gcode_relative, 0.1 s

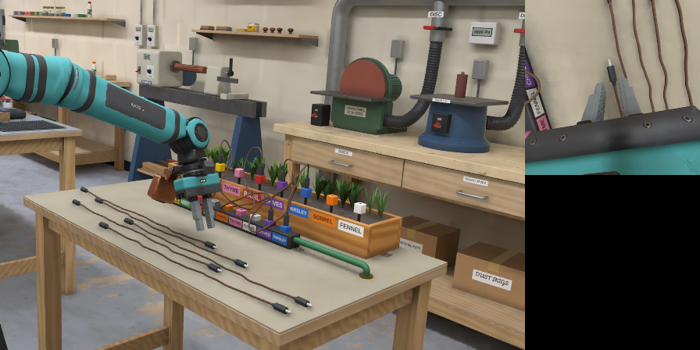R 693 -161 55, -6 -35 -93, -98 19 0, 23. Camera -398 -1068 505, 81 55 -22, 57 -82 6

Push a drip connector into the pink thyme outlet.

G91 G1 X0.2 Y-3.2 Z-9.2 A0.0 B0.0 C0.0 S20.5
